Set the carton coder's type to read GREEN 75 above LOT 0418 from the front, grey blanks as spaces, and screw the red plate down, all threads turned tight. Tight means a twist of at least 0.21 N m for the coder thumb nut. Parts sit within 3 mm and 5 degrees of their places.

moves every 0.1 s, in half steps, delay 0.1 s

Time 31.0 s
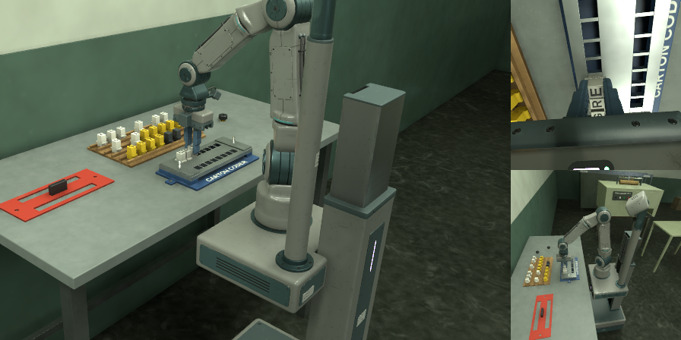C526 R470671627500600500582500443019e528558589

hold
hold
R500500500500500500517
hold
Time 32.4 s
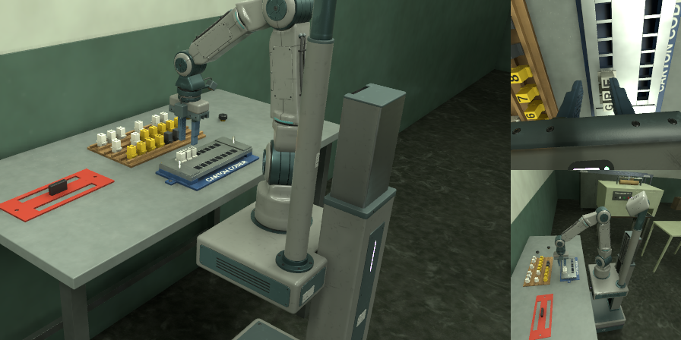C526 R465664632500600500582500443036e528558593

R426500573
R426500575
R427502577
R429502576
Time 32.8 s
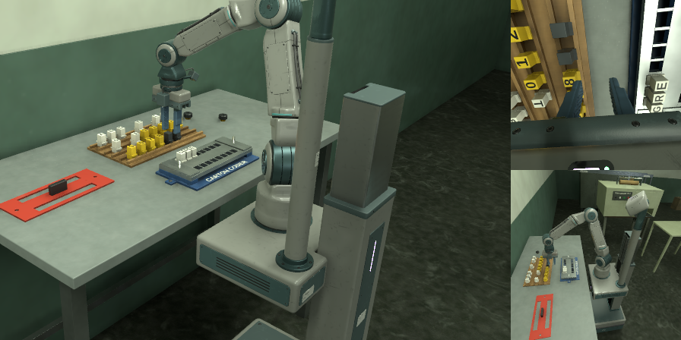C526 R450663648500600500582500443036e523565616

R429500576
R428500574
R430502572
R433506569
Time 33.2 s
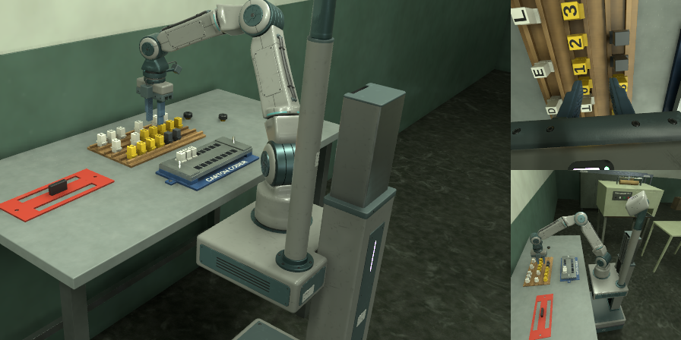C526 R436663663500600500582500443036e513575631

R445510560
R458516544
R474518527
R487516514
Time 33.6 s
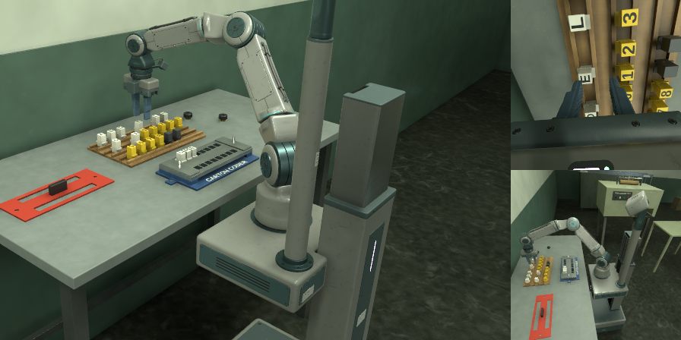C526 R424665675500600500582500443036e502586640

R495510505
hold
hold
hold
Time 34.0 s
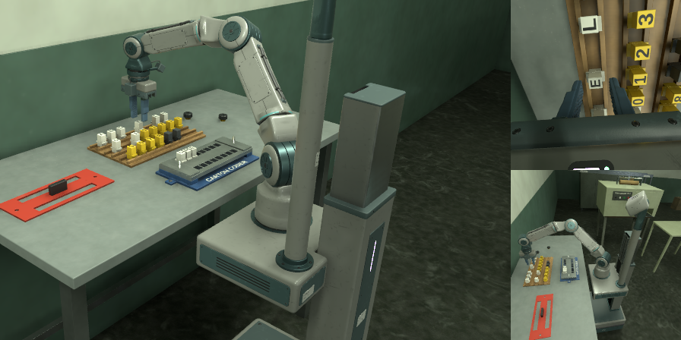C526 R422667677500600500582500443036e500589641

R499516498
R499532498e499514513
R499536498
R500524500
R500510500
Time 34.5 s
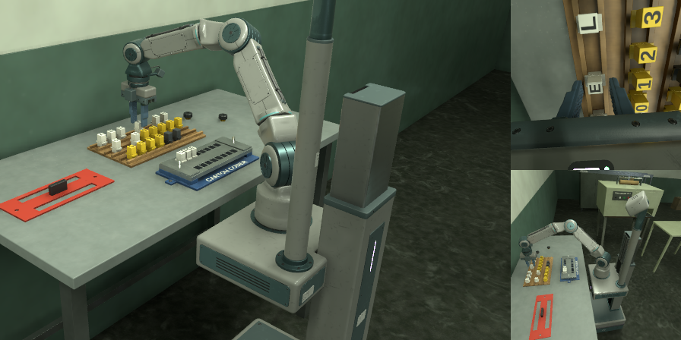C526 R422672677500600500582500443036e500591643

hold
hold
R500500500500500500476
hold
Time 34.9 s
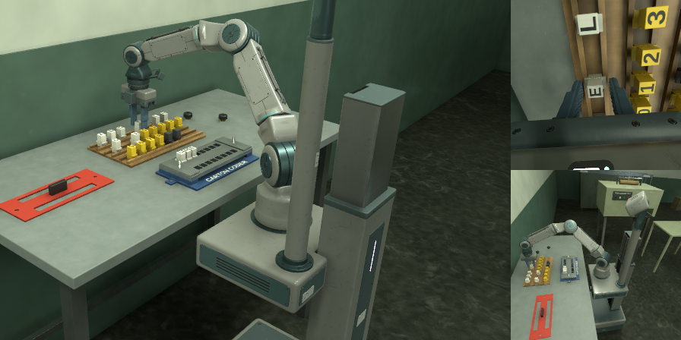C526 R422674677500600500582500443036e500591643

hold
hold
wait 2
R500476500500500500490
R501452498
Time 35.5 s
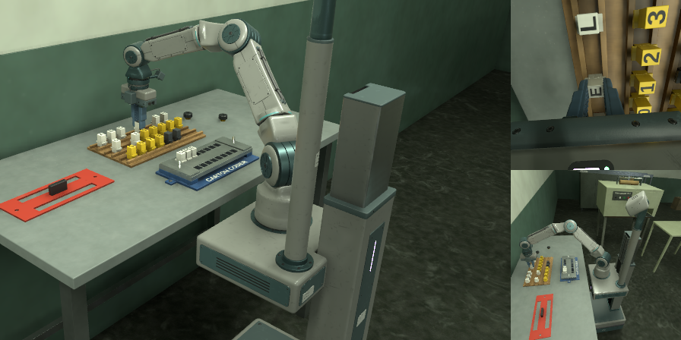C526 R422674677500600500582500443019e500591643

R512428489
R527422476
R549440458
R567466441
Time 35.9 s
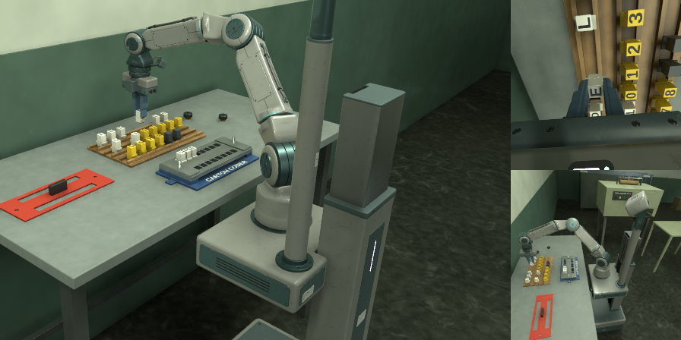C526 R424661675500600500582501443019e503585639

R579488430
R580496428
R580500428
R581500429
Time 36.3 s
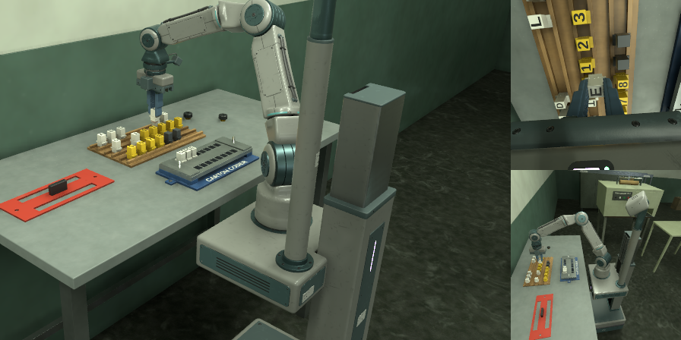C526 R439657662499600501582501443019e516572627

R581498429
R579498430
R579500430
R579500430
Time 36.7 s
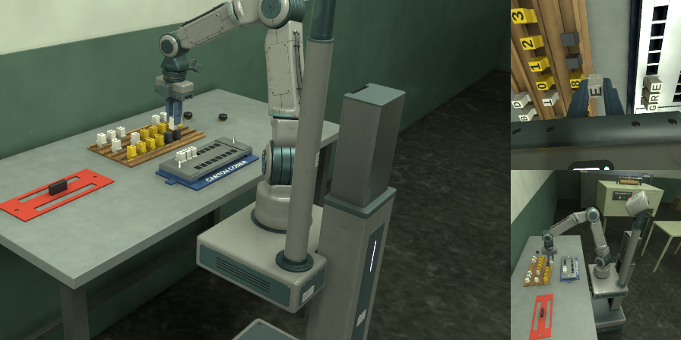C526 R456657648500600501582501443019e526562609

R576506433
R565516440
R544534462
R520544482
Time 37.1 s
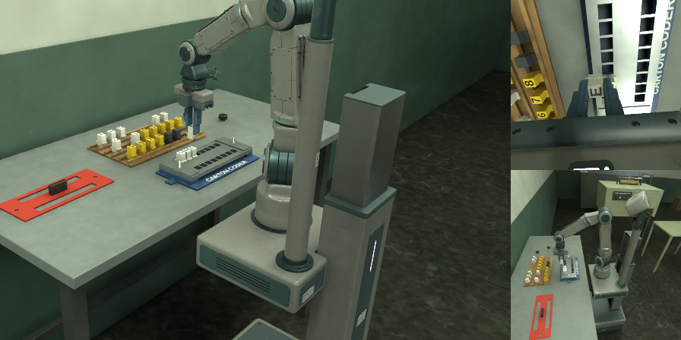C526 R471659634500600500582501443019e529557583

R505538497
R500524500
R500510500
hold
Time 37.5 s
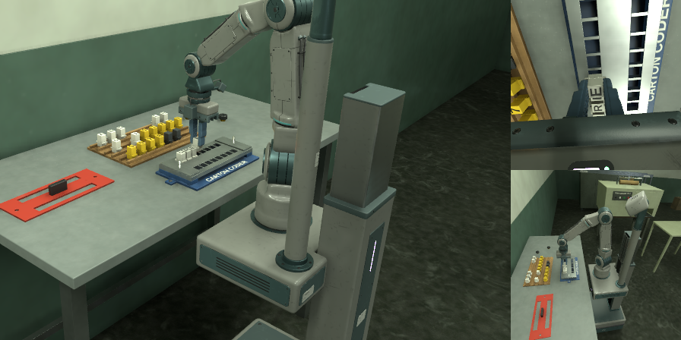C526 R473666632500600500582500443019e529557585

R500500500
hold
hold
R500504500
R501508502
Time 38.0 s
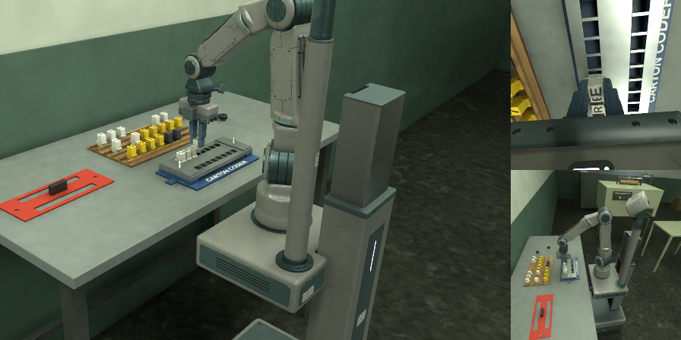C526 R473667632500600500582500443019e529557586

R501512502
R500512500
R500512500
R500512500
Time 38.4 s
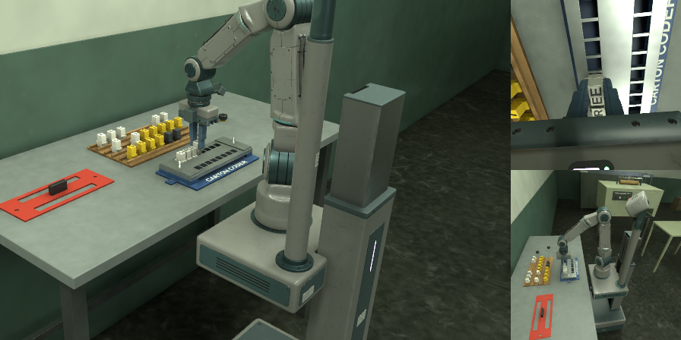C526 R474669632500600500582500443019e529557588

R500512500
R500512500
R500508500
hold
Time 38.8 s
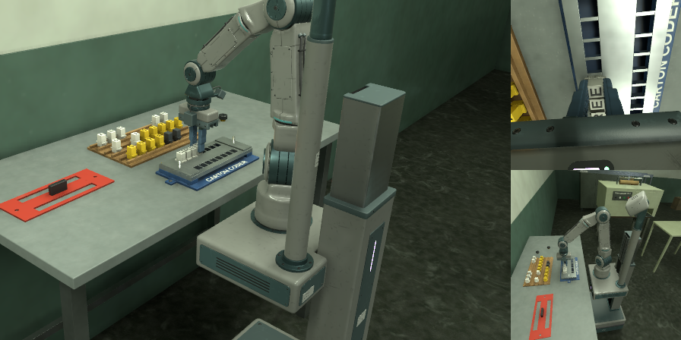C526 R473671632500600500582500443019e529558591

hold
R500500500500500500517
hold
hold
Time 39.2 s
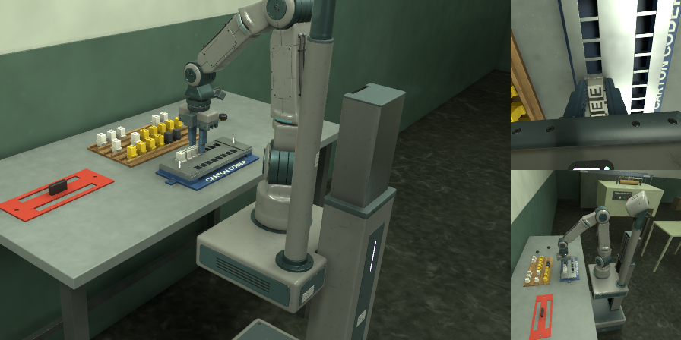C526 R473672632500600500582500443036e529558591

hold
R499476502
R494454510
R479452540
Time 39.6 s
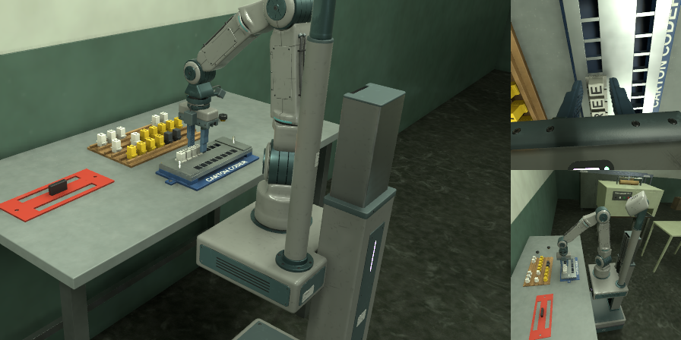C526 R473669632500600500582500443036e529558590

R464470575e508512589
R452488601
R448496604
R447500600
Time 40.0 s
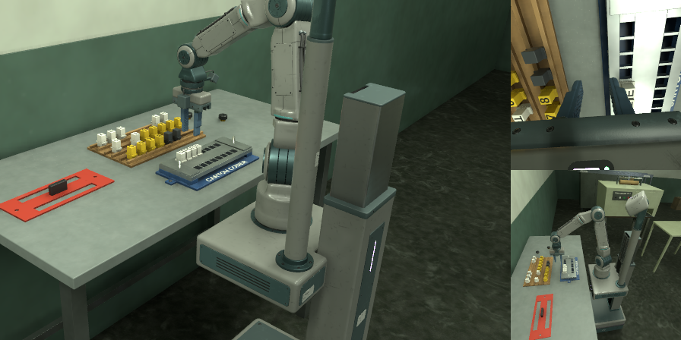C526 R466663648500600500582500443036e530560602

R446502603
R448502604
R448502602
R448500602
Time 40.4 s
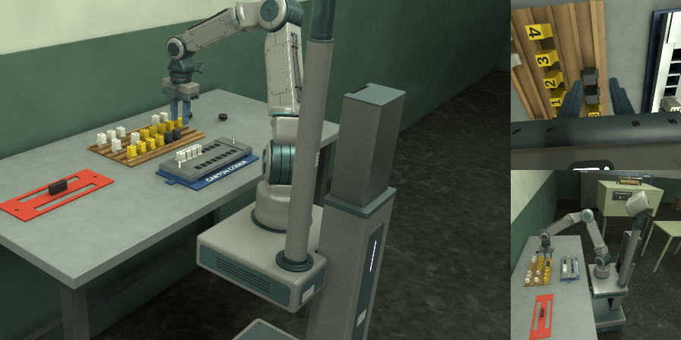C526 R455663668500600500582500443036e526569625

R448500602
R449502600
R452504593
R458508579
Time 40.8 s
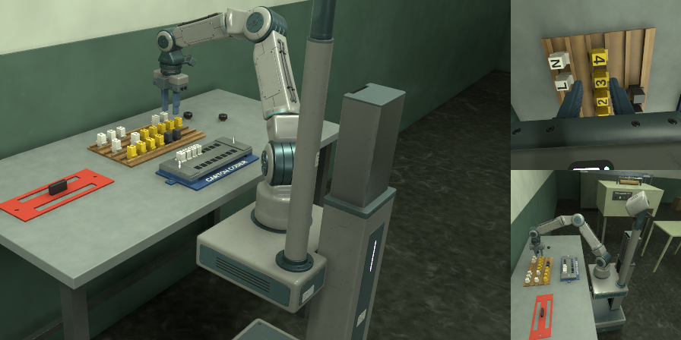C526 R444663689500600500582500443036e517581640

R468514562
R481518538
R490518519
hold
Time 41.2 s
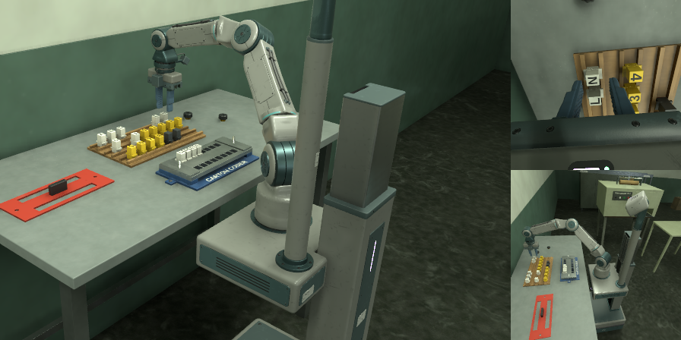C526 R439666700500600500582500443036e509592648

R498502501
R500500500
hold
R500504500
R500518500
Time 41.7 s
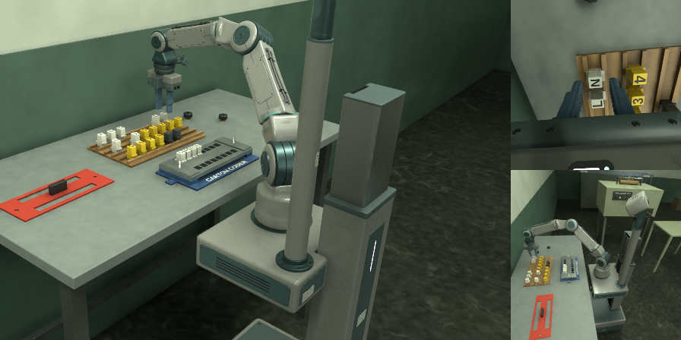C526 R438667700500600500582500443036e508593649

R498532501
R498534501
R498524501
hold
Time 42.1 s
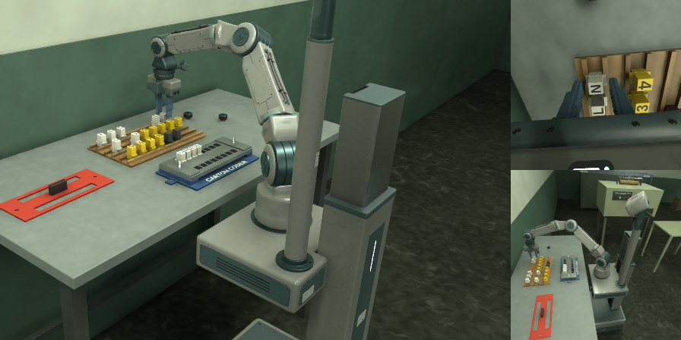C526 R438672701500600500582500443036e508594650

R500504500
Re505504505
R502500499500500500476
hold
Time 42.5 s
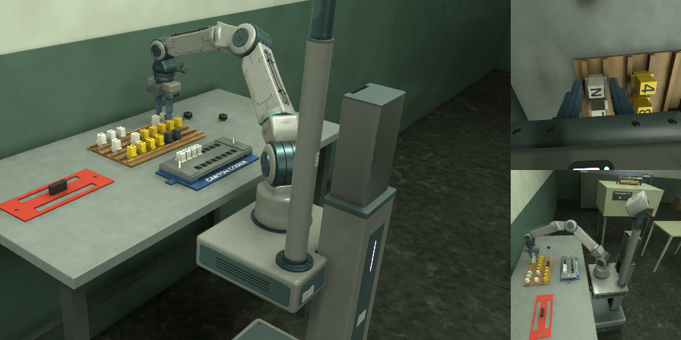C526 R438674701500600500582500443036e508595651

hold
hold
hold
hold
R500476500500500500490
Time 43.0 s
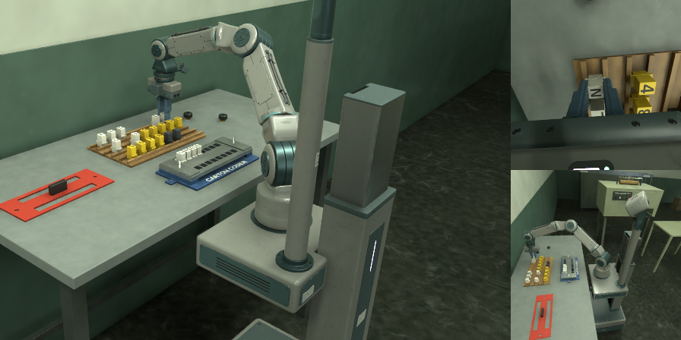C526 R438674701500600500582500443019e509595651

R501450498
R510426483
R522422463
R537440437
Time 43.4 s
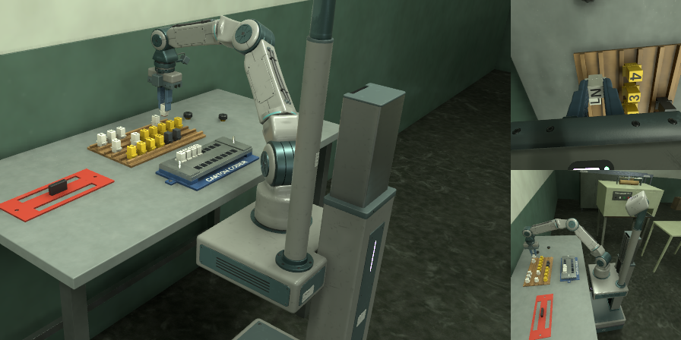C526 R439663698500600500582500443019e510592648

R550468415
R557490403
R559498400
R559500400
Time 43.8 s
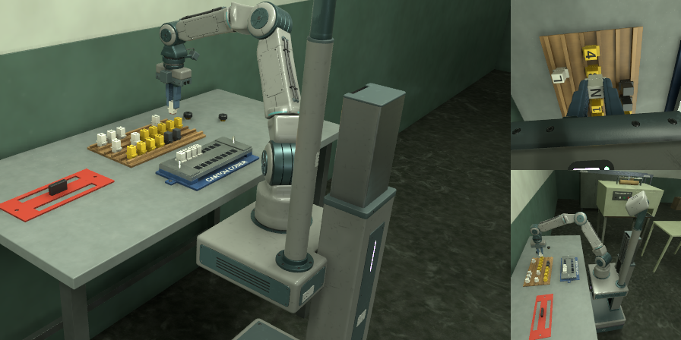C526 R450657681500600501582501443019e520577636

R559500402
R559498402e539450411
R557498403
R557498403
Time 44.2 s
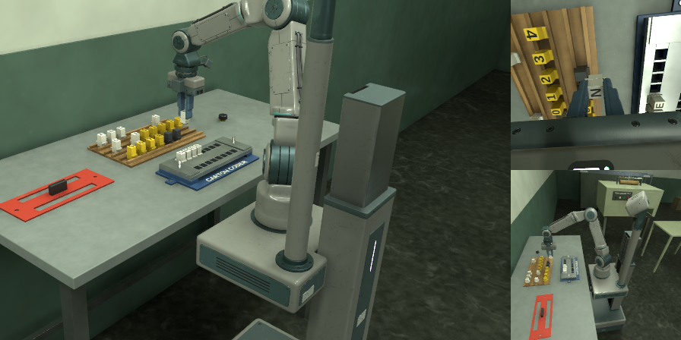C526 R462657661500600501582501443019e528565618

R557500403
R555506407
R549516417
R533532444
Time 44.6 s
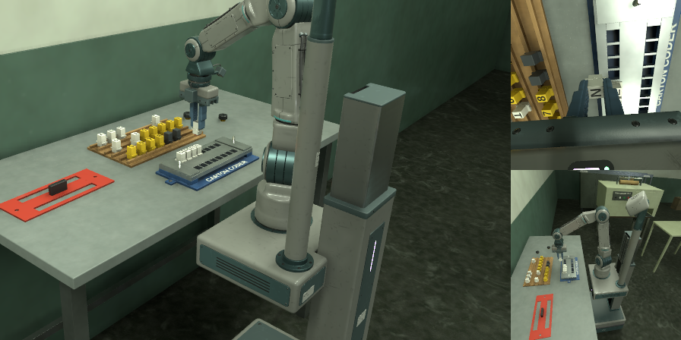C526 R473658642500600501582500443019e530558593

R516544473
R505540495
R500526500
R499510498
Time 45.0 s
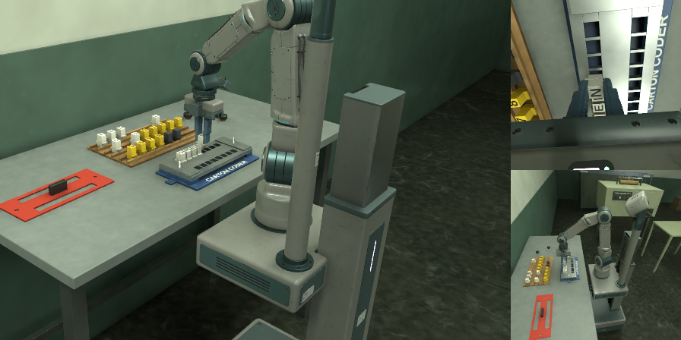C526 R477666637500600500582500443019e529557587

hold
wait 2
R500502500
R501506502
R501510502
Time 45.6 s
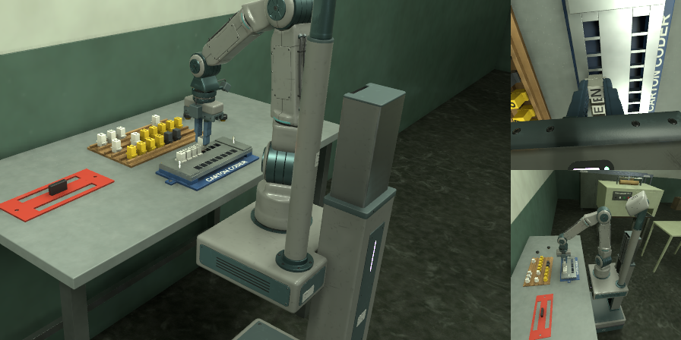C526 R477667637500600500582500443019e529557588

R501510502
R500510500
R500508500
R502510499
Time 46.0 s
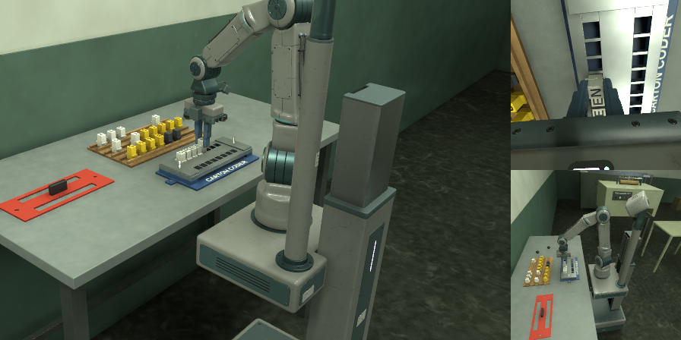C526 R477669637500600500582500443019e530558591

R502510499
R500510500
R500508500
R500508500
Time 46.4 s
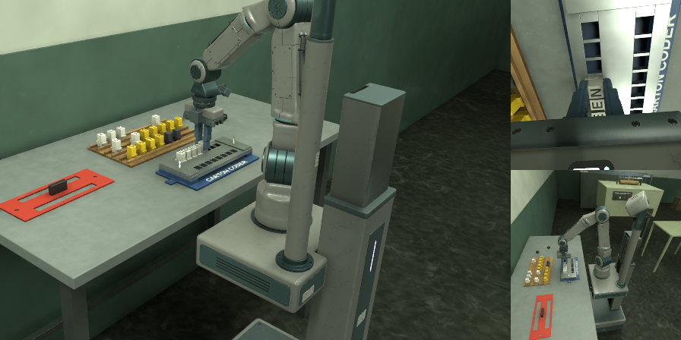C526 R477671637500600500582500443019e530558593

R500504500
hold
hold
R500500500500500500517
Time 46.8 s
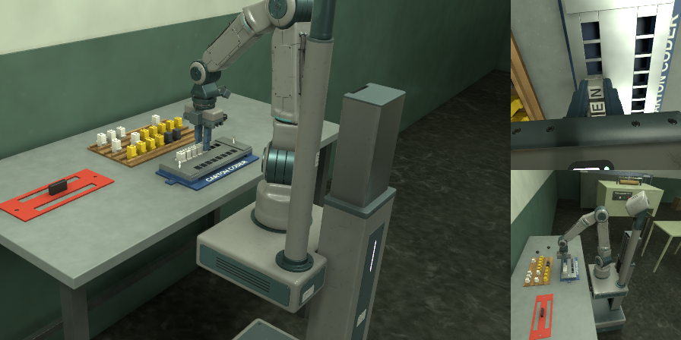C526 R477672637500600500582500443019e530558594

hold
hold
hold
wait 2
R500478500
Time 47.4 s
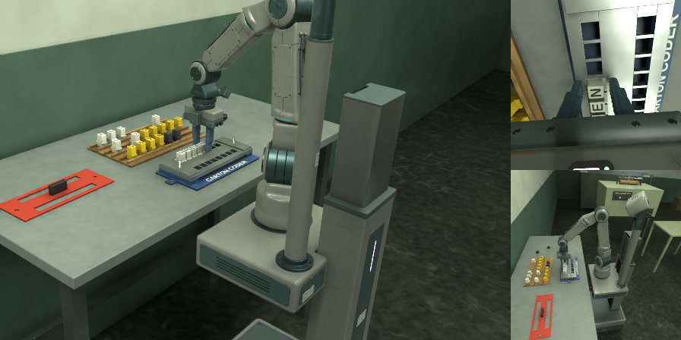C526 R477672637500600500582500443036e530558594

R495458505
R471454522
R445466543
R426482558
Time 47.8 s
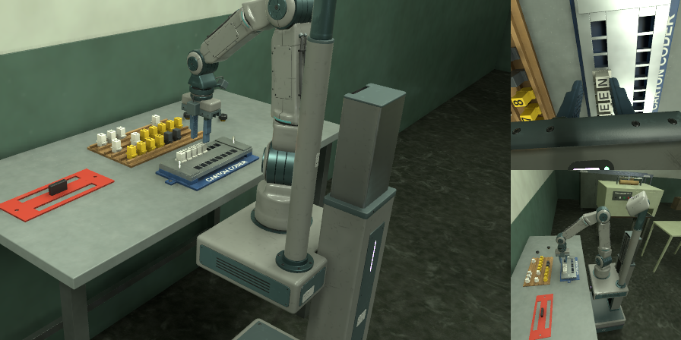C526 R473665639500600500582500443036e530558591

R421494562e491534624
R420502560
R424506559
R436510548
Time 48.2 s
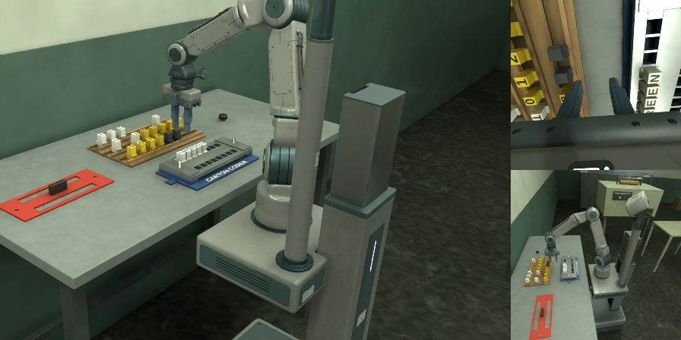C526 R457663652500600500582500443036e528564614

R451516535
R471518522
R486516510
R495510503
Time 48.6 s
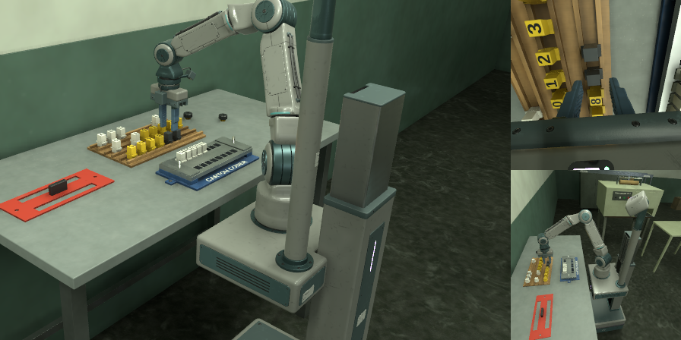C526 R448666658500600500582500443036e522570626

hold
hold
hold
R502516499
R502532501
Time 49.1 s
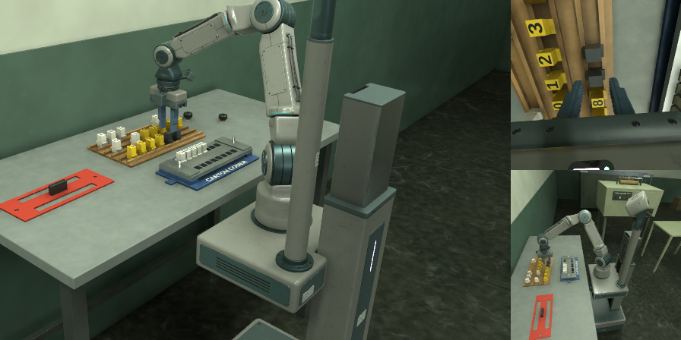C526 R448667659500600500582500443036e521571627

R501536502
R500524500
R499512498
R502504499
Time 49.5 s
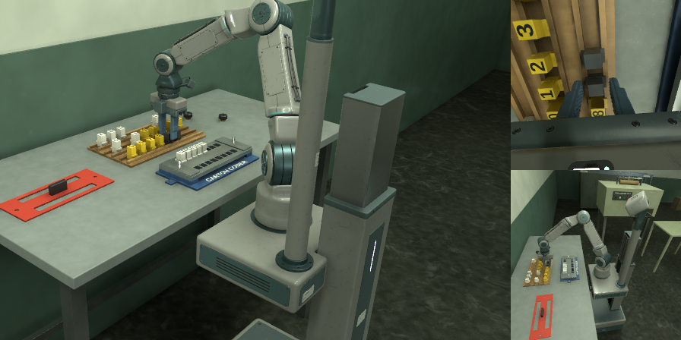C526 R448673659500600500582500443036e520572629

hold
R500498500500500500476
hold
R500500500
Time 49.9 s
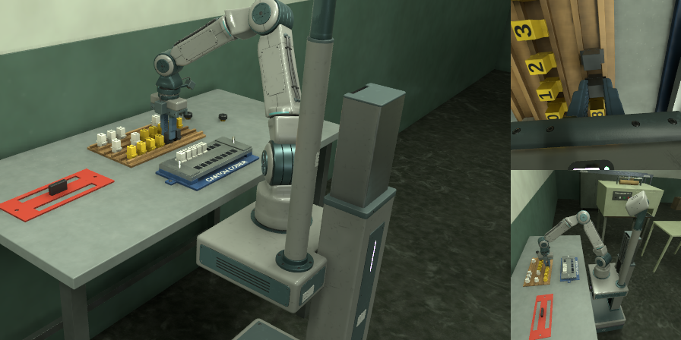C526 R448674659500600500582500443019e520572629

hold
hold
R500500500500500500490
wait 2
R500476500
R502452499
R514428492
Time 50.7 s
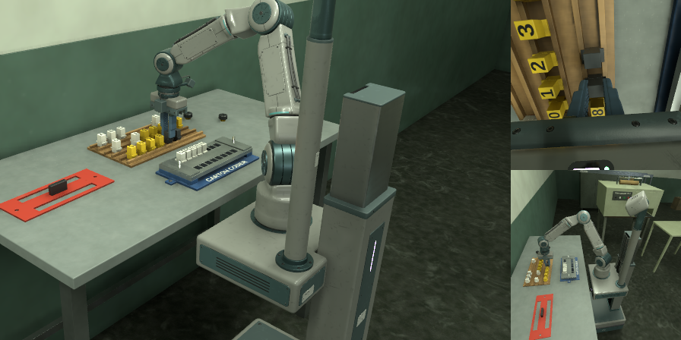C526 R448671659500600500582500443019e520572629

R530424482
R558440468
R579468455
R592490449
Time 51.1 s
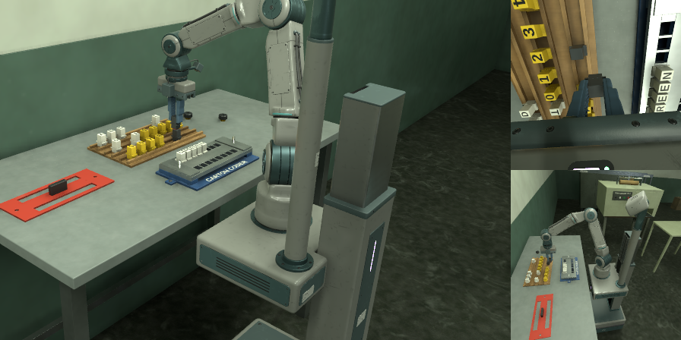C526 R457658654500600500582500443019e526565617

R594498449
R588508450
R577518455
R550532470
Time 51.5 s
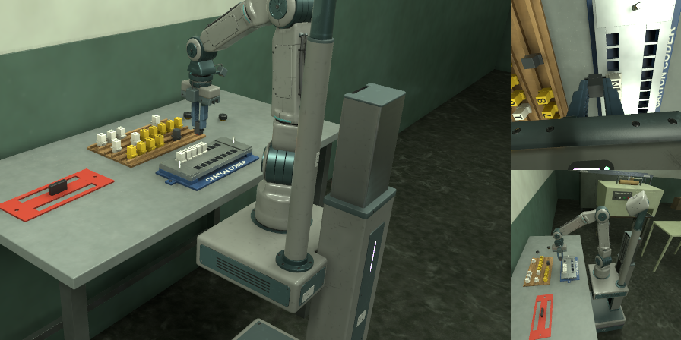C526 R475659644500600500582500443019e531558593

R524542488
R508538498
R502526499
R500512500
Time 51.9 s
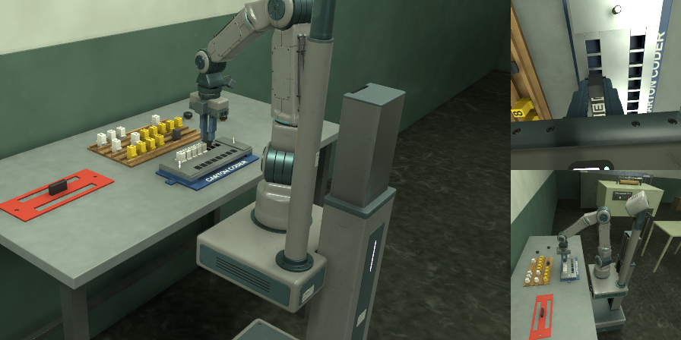C526 R480666641500600500582500443019e530557588

hold
hold
hold
hold
R500504500
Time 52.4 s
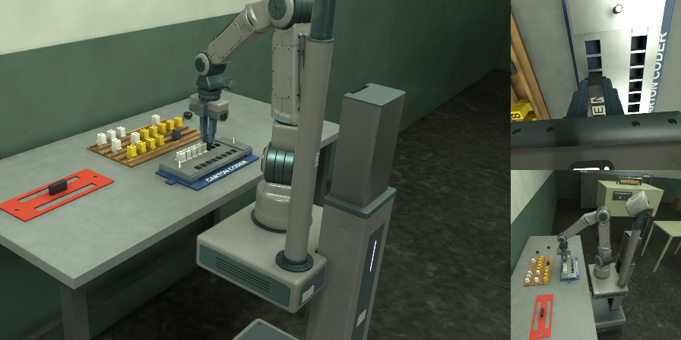C526 R480667641500600500582500443019e530558590

R500508500
R500512500
R500512500
R500510500
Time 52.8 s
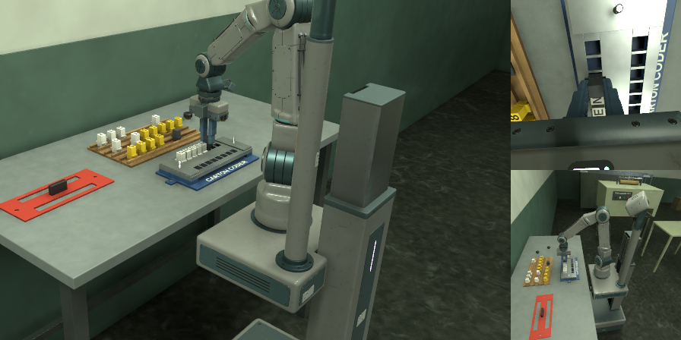C526 R480668641500600500582500443019e531558592

R500510500
R500512500
R500512500e506502517
Re507500511
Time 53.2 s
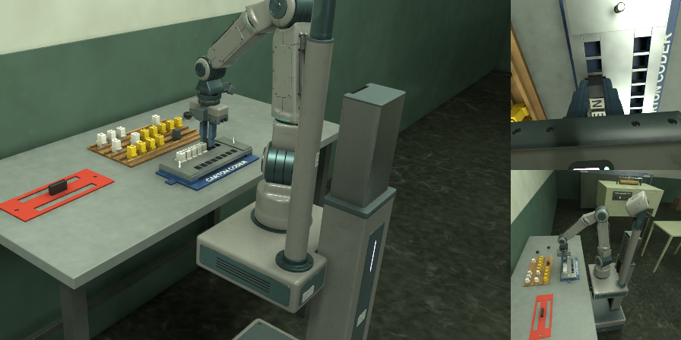C526 R480671641500600500582500443019e531558594

hold
hold
R500500500500500500517
hold
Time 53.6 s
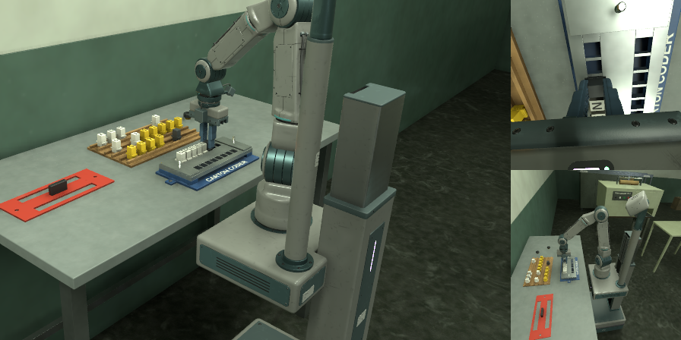C526 R480671641500600500582500443019e532558596

hold
hold
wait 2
R498476501
R488454501
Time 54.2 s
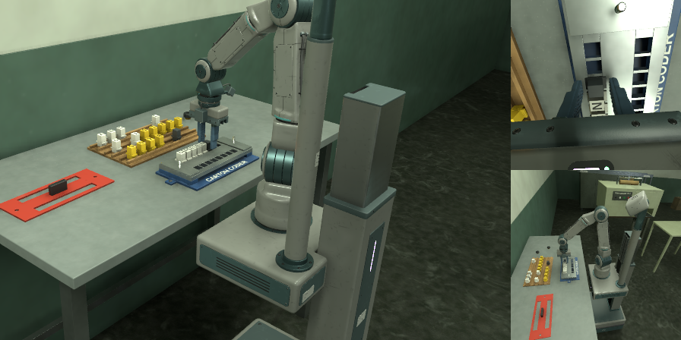C526 R480671641500600500582500443036e532558596

R451454500
R412470504
R388488508
R384496505
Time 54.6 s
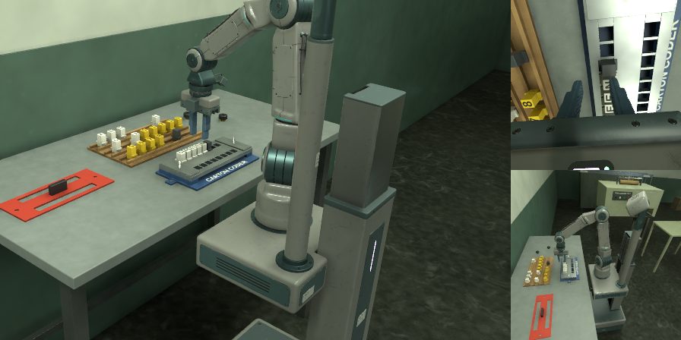C526 R471664642500600500582500443036e531558597

R385502503
R391504503
R410510505
R431514503
